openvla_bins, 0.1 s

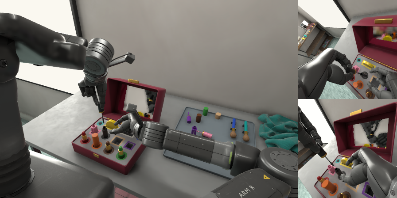R -130 108 691, -83 35 43, 20 -52 83, 17, tips 15 24 125, 15 70 126, 6 43 74, -10 40 66, -21 39 59. L -172 13 642, 1 87 50, 55 41 -73, 12, tips 15 -32 125, 24 -58 125, 7 -60 125, -10 -43 56, -22 -42 51. Base. Camera 559, 0 -85 -53

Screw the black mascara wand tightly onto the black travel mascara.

128 128 128 128 128 128 47 128 128 128 128 128 128 128 128 128 128 128 128 128 128 128 128 128 128 128 128 128 0 128 128 128 128 128 128 128 128 128 128 128 128 128 128 128 128 128 128
